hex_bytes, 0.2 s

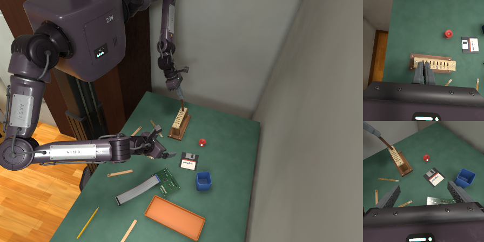R -17 856 618, 51 68 53, 69 5 -72, 110. L 62 898 976, 44 87 -22, -30 -9 -95, 3. Base. Camera 1077, 5 75 66, 100 -7 0

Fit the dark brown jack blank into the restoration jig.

8008008008008008000007F385F7FB8AC7E485AFF0800800800
